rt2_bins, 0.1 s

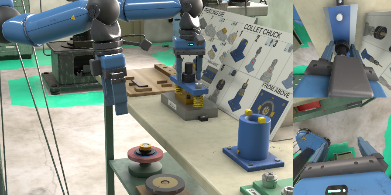R 574 -283 139, 13 -1 -99, 64 -76 9, 94. L 602 189 101, 0 -1 -100, 89 45 0, 52. Base. Camera 1061 -1270 489, -37 88 -29, 92 38 0

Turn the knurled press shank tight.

0 128 128 128 128 128 128 0 128 128 128 128 128 128 124 128 128 128
